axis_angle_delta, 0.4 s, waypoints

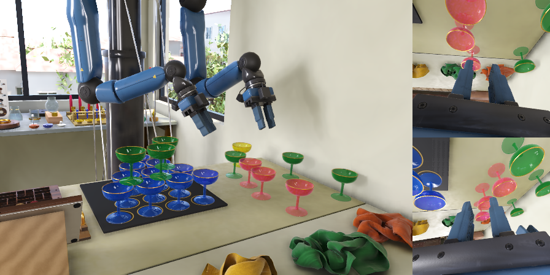R 432 71 839, 48 31 -82, -38 92 13, 28. L 543 225 866, 51 -4 -86, 17 98 6, 28. Base. Camera 1281 -541 1070, -79 56 -24, 57 82 4

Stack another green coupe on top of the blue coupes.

right position: 0.6 10.0 -5.4; rotation: 0.35 0.10 0.93 10.2; gripper: 2.9
left position: 4.3 11.5 -2.3; rotation: -0.17 -0.15 0.98 19.6
base: 0.0 0.0 0.0
